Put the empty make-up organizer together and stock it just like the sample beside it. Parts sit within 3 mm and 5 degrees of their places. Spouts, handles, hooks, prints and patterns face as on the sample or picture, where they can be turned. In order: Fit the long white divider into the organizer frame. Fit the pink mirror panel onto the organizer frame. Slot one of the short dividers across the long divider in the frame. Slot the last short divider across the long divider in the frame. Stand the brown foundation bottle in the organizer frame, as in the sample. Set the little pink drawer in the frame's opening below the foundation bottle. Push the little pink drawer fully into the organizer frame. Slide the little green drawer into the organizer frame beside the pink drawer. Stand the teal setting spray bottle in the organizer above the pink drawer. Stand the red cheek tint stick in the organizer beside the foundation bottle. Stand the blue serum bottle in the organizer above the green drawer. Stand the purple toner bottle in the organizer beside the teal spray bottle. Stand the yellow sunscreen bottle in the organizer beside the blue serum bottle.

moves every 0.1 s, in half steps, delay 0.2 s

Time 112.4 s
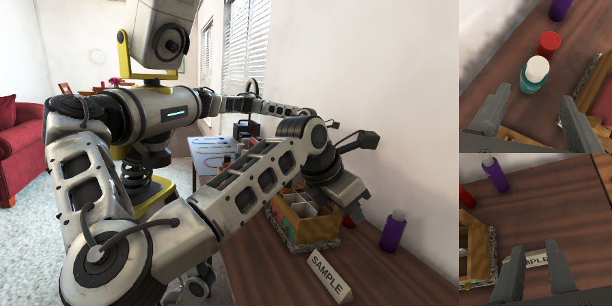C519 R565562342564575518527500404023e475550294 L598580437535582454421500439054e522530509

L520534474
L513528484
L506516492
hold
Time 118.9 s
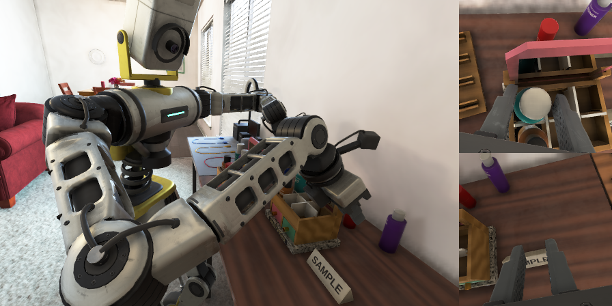C519 R565562342564575518527500404023e475550294 L568570418557582497495500400040e537525492

L505424498502504501500
L537422494500510504500
R500500500 L569438488501520507506
L595466486501524507500
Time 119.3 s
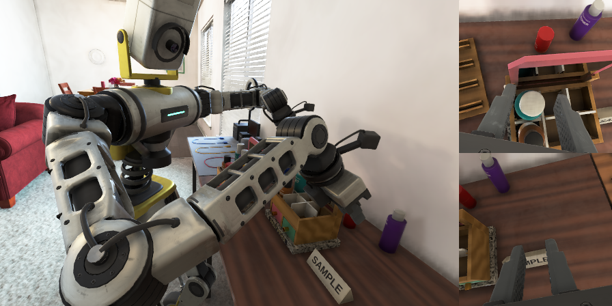C519 R565562342564574518527500404023e475550294 L568559418557582496493500400043e537520492

L603494483503526508507
L603522483503528508500
L600542484503528508509
L590560486504526506500
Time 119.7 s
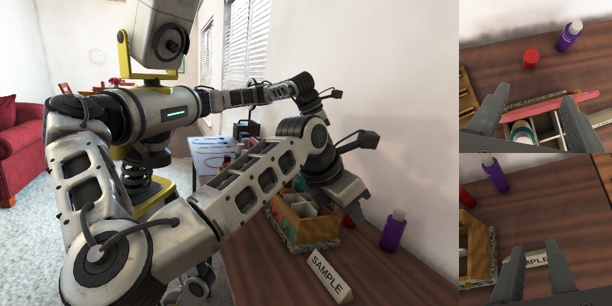C519 R565562342564575518527500404023e475550294 L583551415552585489480500402056e538518489

L581576487504526506500
L564592490504528506500e515530467
L548600493504528506500e514532469
L531600496504526506500
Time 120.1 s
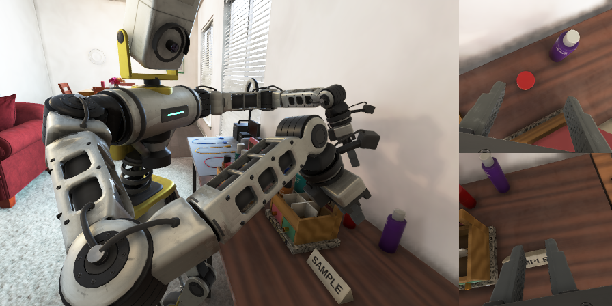C519 R565562342564575518527500404023e475550294 L605562412542588481459500409065e542523482

L518594496504522505500
L508570497503516504500
L501544498502510501500
L499520502
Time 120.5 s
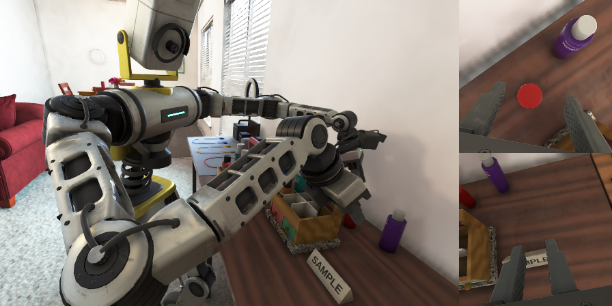C519 R565562342564575518527500404023e476550294 L613583411534591476442500418065e544530476

hold
hold
hold
L500510500
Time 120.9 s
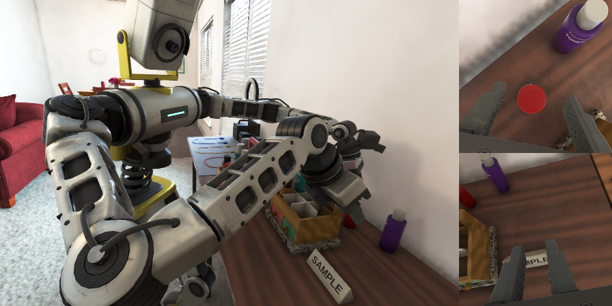C519 R565562342564575518527500404023e476550294 L613588411532591475439500421065e544533475

L500522500
L500538500
L501548498500502500500
L501550498
L500542500
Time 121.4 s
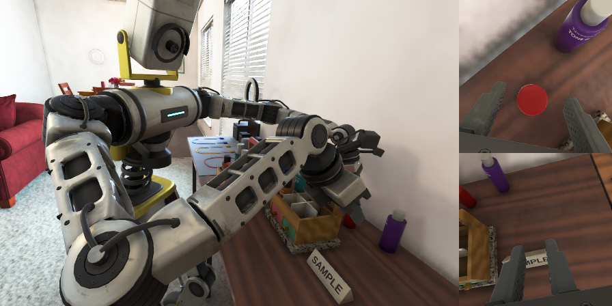C519 R565562342564575518527500404023e476550294 L613593411532591475439500421065e544534475

L501532503
L500524500
L500514500
L500504500
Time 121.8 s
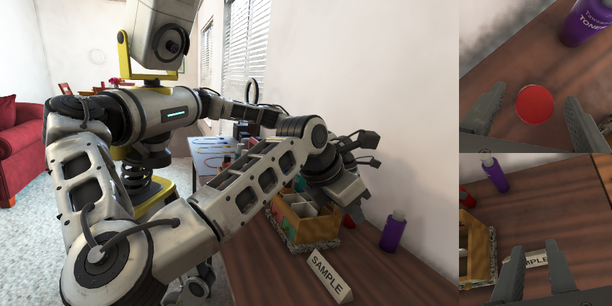C519 R565562342564575518527500404023e476550294 L613602411532591475438500421065e544538473

hold
L500498500500500500468
hold
hold
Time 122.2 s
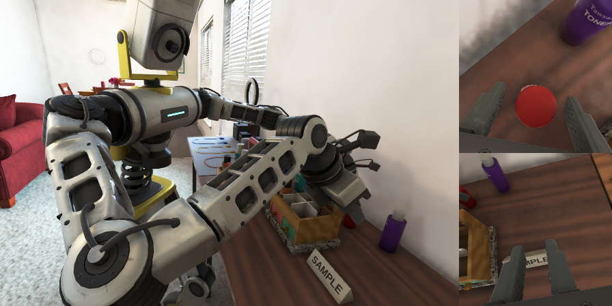C519 R565562342564575518527500404023e476550294 L613604411532591475438500421065e544539473

L500500500
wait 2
L500488500
L500472500
L499446502500496500500
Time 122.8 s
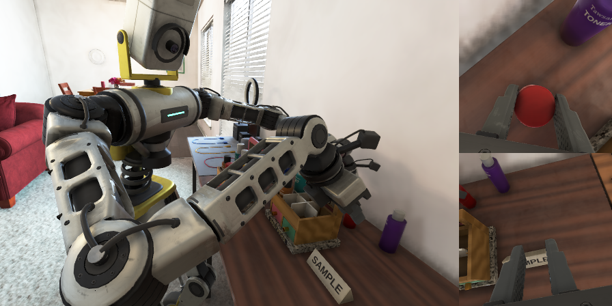C519 R565562342564575518527500404023e476550294 L613604411532591475438500421039e544539473

L497426501500490500500
L496408500500480500500
L489402499502472501500
L487402500502466501500
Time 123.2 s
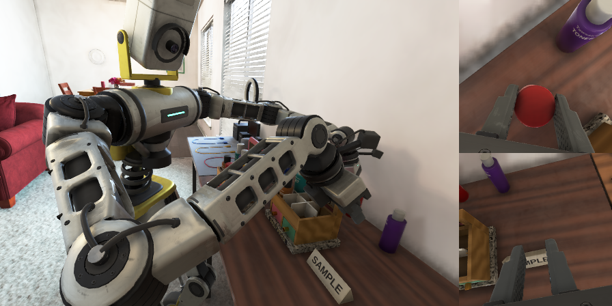C519 R565562342564575518527500404023e476550294 L613593411533591476441500419039e544535475

Re498500499 L482406500500464500500e501452498
L479410498500462500500e499450497
L474412498500462500500
L469414495499464502500
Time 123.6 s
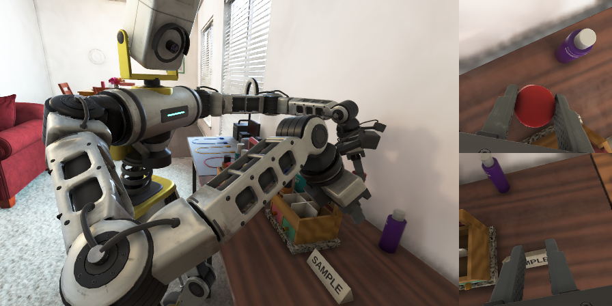C519 R565562342564574518527500404023e476550294 L610570411538591486464501407039e545525476

L462416494499464502500
L456420493500462500500
L450422492500462500500
L442428491500464500500
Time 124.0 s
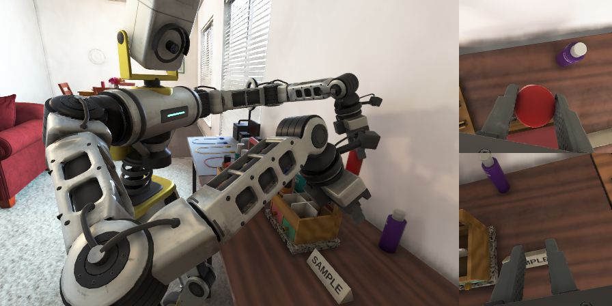C519 R565562342564575518527500404023e476550294 L603552410540591496491500400039e545516473

L436436490502464501500
L426448487502462501500e494454477
L421460484500462500500e486438479
L414482483500462500500e481436484
